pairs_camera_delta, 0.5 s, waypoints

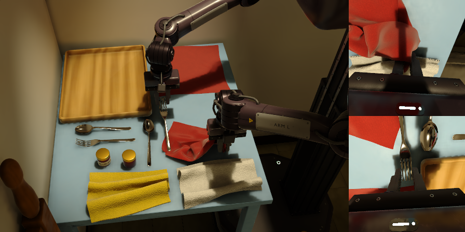R -41 -53 1335, 0 66 75, -99 9 -8, 24. L 154 98 1226, 0 66 75, 99 -9 8, 12. Base. Camera 1039, 0 -66 -75

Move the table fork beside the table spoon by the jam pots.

R: position x=-6 y=+44 z=+5 rotation rx=+0.0 ry=+0.7 rz=+0.7 grip=-3 | L: position x=+0 y=+0 z=+0 rotation rx=-0.1 ry=-0.1 rz=-0.1 grip=-4 | base forward=+0 left=+0 turn_left=+0.0
